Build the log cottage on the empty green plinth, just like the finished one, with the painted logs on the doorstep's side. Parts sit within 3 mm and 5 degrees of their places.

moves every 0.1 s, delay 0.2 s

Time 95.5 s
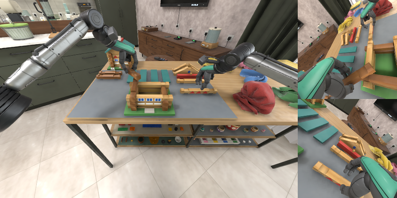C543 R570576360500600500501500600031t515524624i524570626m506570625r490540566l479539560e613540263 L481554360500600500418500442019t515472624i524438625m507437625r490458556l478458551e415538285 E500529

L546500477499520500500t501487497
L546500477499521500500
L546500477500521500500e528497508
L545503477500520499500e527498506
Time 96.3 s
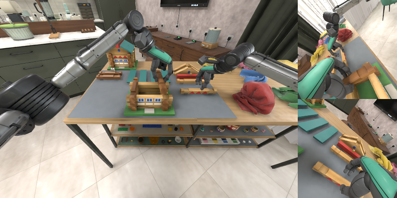C543 R570576360500600500501500600031t515524624i524570626m506570625r490540566l479539560e613540263 L516558342499600499400499494019t515471624i524437626m507437625r490458556l478458551e435539291 E500529

L502505498500502499500
Lt501487496i499507498m500505498
L500499500500500500500i499508498m500506498
L500499500t501486496
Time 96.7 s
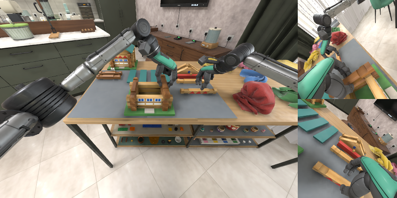C543 R570576360500600500501500600031t515524624i524570626m506570625r490540566l479539560e613540263 L518561341500600499400500500019t515472624i523437626m506437625r490458556l478458551e437541291 E500529

hold
R500504500 L500501500t501485496
R500511500 L501506499502501500500t501486496
R500517500 L501509499
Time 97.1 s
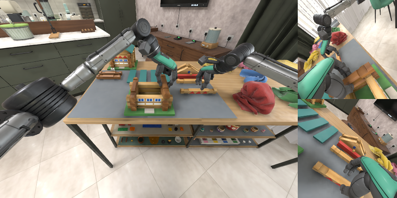C543 R570576360500600500501500600031t515524624i524570626m506570625r490540566l479539560e613541263 L518561341500600499400500500019t515471624i523437626m506437625r490458556l478458551e437541291 E500529

R500518500 L501510499
R500513499 L500508500501500500500
L500506500
L499503500
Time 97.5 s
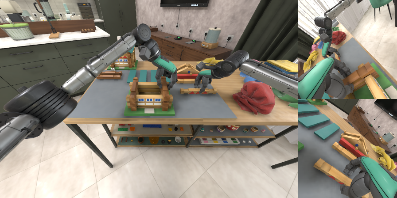C543 R570583360500600499501501600031t515524624i524570626m506570625r490540566l479539560e613542262 L518564341500600501400500500019t515471624i523437626m506437625r490458556l478458551e436543290 E500529

Lt501487497
hold
hold
R500500500t500504500i500494500m500496500 L500501499t500493498i500504499m500503499
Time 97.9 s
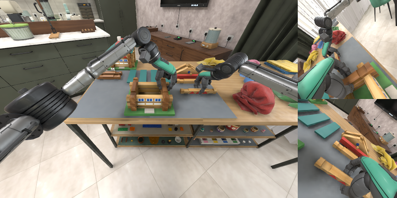C543 R570583360500600500501500600031t515524624i524570626m506570625r490540566l479539560e614543262 L518566341500600502400500500019t515471624i523437626m506437625r490458556l478458551e436544290 E500529

Lt500500499i500499500m500499500
R499501500t500504500i500494500m500496500 Lt500501500
R499501500t500504500i500496500m500496500 L500500500t500501500i500498500m500498500
Rt500504500i500499499m500496500 L500499500t500502500i500498500m500498500
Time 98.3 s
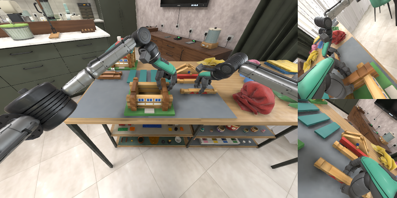C543 R570583360500600500501500600024t515527624i524565626m506566625r490540566l479539560e614543262 L518566341500600502400500500021t515473624i524436626m506436625r490458556l478458551e436544290 E500529

Rt500505499i499496499m500498499 L500496500t500502500i500497500m500497500
R500499499t501516495i498490497m500494497r500500498l500500498 L498486500500498500500t500504500i500494500m500495500r500501502l500501503
R500496499t503526490i498485495m500489495r500500497 L495476501500495500500t500502500r500502506
R499488499t503523492i498487496m500490496l501500497 L485469503500488500500l501502506
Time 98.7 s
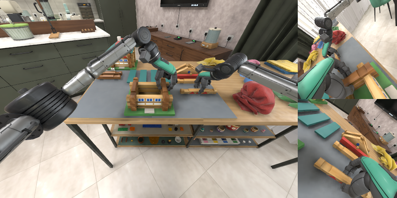C543 R570584360500600500501500600020t515529624i524564625m506564625r490540565l479539559e613543262 L518564341500600502400500500028t515475624i523432626m506432625r490458557l478458551e436543290 E500529

R497477499i498486496m499489496r500500497 L475468504500483500500r500501503l500501503
R490466496t502520493i498487496r499500497l501501497 L464475507500480500500r500500502l500500503e468489495
R482460492t502519493m499490496 L458484509500479500500r500500502l500500502
R472460488t502518495i498489497m500492497r500500497l500500498 L454494510499479500500
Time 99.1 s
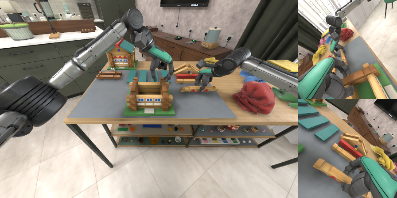C543 R569578360500600500501500600018t515530624i524563626m506564625r491540562l480539557e613542263 L511553343500600502402500483032t515477624i524429626m506430625r490460562l478460556e431540290 E500529

R465463485t502517495i498490497l500500498 L454499510499479499500r500500502
R459469482t502516495m500493497r500501497l500500498e490488513 L455504510500479500500r500500502l500500501
R456472481t502515496i499491497m500494498l500501498 L455507510500480500500r500500502
R454477479t502514496 L455508510500480500500
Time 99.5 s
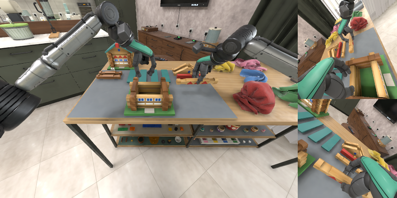C543 R558562355500600500501500600019t515529624i524563626m506564625r490540559l479540554e611538266 L493551347500600501411500454032t514477624i524429626m506430625r490460564l478460558e417538286 E500529

R452482479r500501499l500501499 L455509510499479500500l501501501
R451484479t502514496i498492498r500501499l500501499 L455509511500479500500
R451486478t502513496e477490520 L456508512500479500500e477500484
R451488478r499501499l500501499 L456510513500479500500e480499485
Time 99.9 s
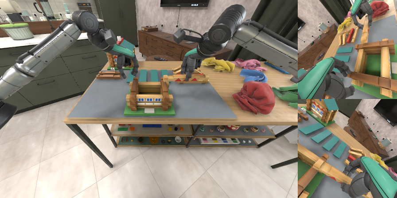C543 R539554346500600500501500600019t515529624i524563626m507564625r490542557l478541552e605534273 L475555351500600500428500431032t514477624i524429626m506430625r490460566l479461559e405541280 E500529

R451490478 L456510513499480500500
R450493478 L457511514499480500500
R451498478 L457512515500479500500
R456507480 L459513516500479501500
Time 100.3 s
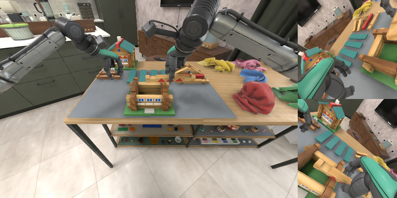C543 R519549338500600500501500600019t515529624i523563626m506564625r490542556l478542551e595531281 L457559356501600500451500413032t514477624i524429626m506430625r490460566l479461560e397541274 E500529

R463515483 L459515517500479501500
R476520489 L462518517500480500500
R488519495 L466522516500480500500
R497512498 L476523511500483500500
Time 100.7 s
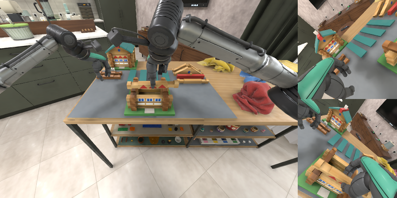C543 R502553330500600500501500600019t515529624i523563626m506564625r490543556l478542551e583531287 L440564363501600500478500402032t514477624i524429626m506430625r490460566l479461560e394542270 E500529

R500505499 L486520507500488501500
L494512502500493500500
hold
hold
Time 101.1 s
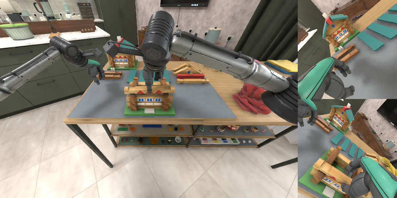C543 R501558329500600500501500600019t515529624i523563626m506564625r490543556l478542551e581533288 L431574367501600499500499400032t514477624i524429626m506430625r490460566l479461560e393545269 E500529

hold
R500499500
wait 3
R500503500500501501500
R501506501500501502500e503501499
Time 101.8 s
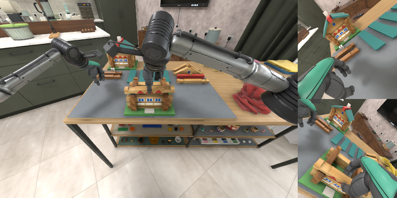C543 R501557330500600500501500600019t515529624i523563626m506564625r490543556l478542551e581533288 L431574367502600499500499400032t514477624i524429626m506430625r490460566l479461560e393545269 E500529

R501509501 Le499496500
R501508501 L501499500
R500507500
R500506499
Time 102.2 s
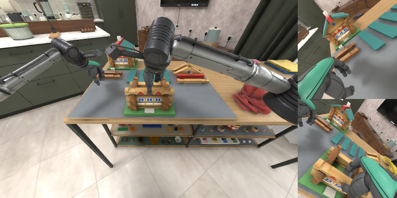C543 R501560330499600500502500600019t515529624i523563626m506564625r490543556l478542551e582534287 L431573367502600499500499400032t514477624i524429626m506430625r490460566l479461560e393544269 E500529

hold
hold
hold
R500500500t501511497i500494498m499496498
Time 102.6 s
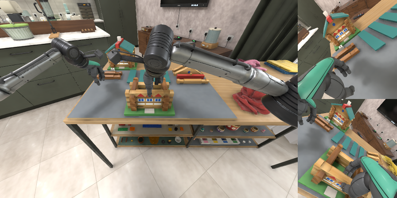C543 R501562330498600500502500600019t515529624i523563626m506564625r490543556l478542551e582535287 L432574367502600499500499400032t514477624i524429626m506430625r490460566l479461560e393544269 E500529

Rt500504499i500498499m500499499
Rt500499500i500501500m500501500
Rt500499500i499501500
R500499500t500498500i499502500m500502500
R500496500t500498500i500502500m500503500
R501487500t500495500i500506500m500505500r500499501l500499501
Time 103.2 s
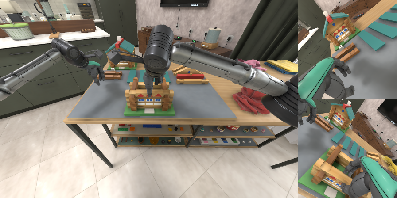C543 R501562330498600500502500600023t515527624i523565626m506565625r490543556l478542551e582535287 L431574367502600499500499400032t514477624i524429626m506430625r490460566l479461560e393544269 E500529

R503479502t500497500r501497503
R515477511r500498506l501498505
R528482521r500499505l501499503
R539493530l501499506
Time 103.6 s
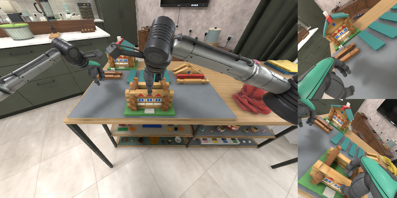C543 R501557331498600500502500600031t515523624i523570626m506570625r490540558l478541552e583532287 L432574367502600499500499400032t514477624i524429626m506430625r490460566l479461560e393544269 E500529

R543504534r500500502
R545511535501500499500r500500502l500499504e524505487
R544512535r500500502l500500502e522504487
R544512534r500500502
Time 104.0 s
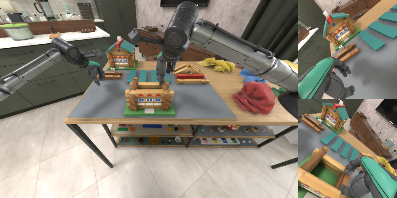C543 R517555343498600499502501600032t515523624i523571626m506570625r490540563l479539558e592533282 L431574367502600499500499400032t514477624i524429626m506430625r490460566l479461560e393544269 E500529

R544512534500500500500r500500502
R544512534
R544512535
R544512535
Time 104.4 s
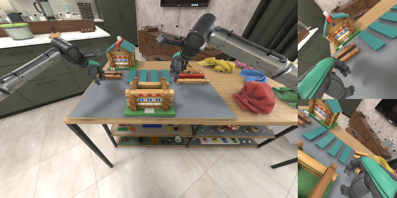C543 R535560357499600499501501600032t515523624i523571626m506570625r490540565l478539560e598536278 L431573367502600499500499400032t514477624i524429626m506430625r490460566l479461560e393544269 E500529

R544511535
R544512535501500499500e499500501
R543513534
R540516532
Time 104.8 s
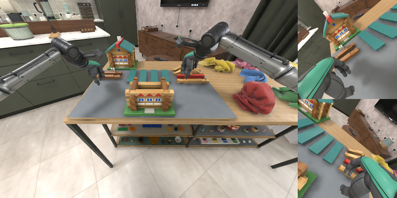C543 R550564369499600499501501600032t515523624i523571626m506570625r490540566l478539560e599537278 L431573367502600499500499400032t514477624i524429626m506430625r490460566l479461560e393544269 E500529

R534519527
R523520519
R512518511
R503512504500499500500
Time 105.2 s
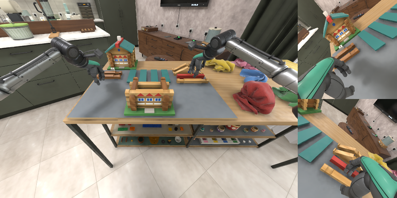C543 R568572383499600499501501600032t515523624i523571626m506570625r490540566l478539560e596538280 L431573367502600499500499400032t514477624i524429626m506430625r490460566l479461560e393544269 E500529

hold
hold
hold
hold
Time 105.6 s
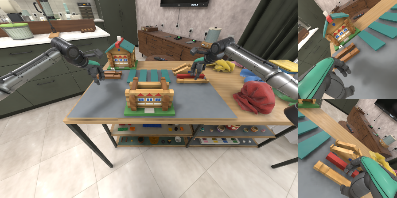C543 R570576385499600499500501600032t515523624i523571626m506570625r490540566l478539560e595540280 L431573367502600499500499400032t514477624i524429626m506430625r490460566l479461560e393544269 E500529

R500507500
R500515501
R500519501
R500515500
R500509499501500500500
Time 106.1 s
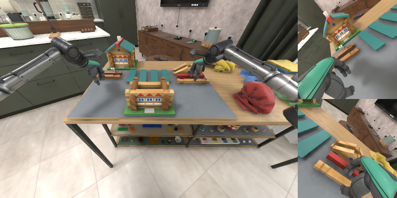C543 R570580385499600499500501600032t515523624i523571626m506570625r490540566l478539560e595542280 L431573367502600499500499400032t514477624i524429626m506430625r490460566l479461560e393544269 E500529

Rm500502501
hold
R500499500
R500499500
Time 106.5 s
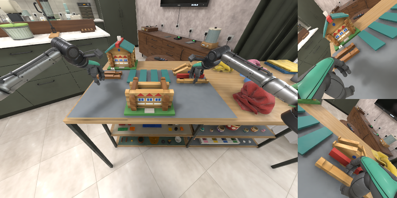C543 R570583385499600500500500600032t515523624i523571626m506570625r490540566l478539560e595543280 L431573367502600499500499400032t514477624i524429626m506430625r490460566l479461560e393544269 E500529

Rt500504500i500493499m500495500
R500500500
R500501500i500494500m500495500
Rt500503500i500496500m500495500
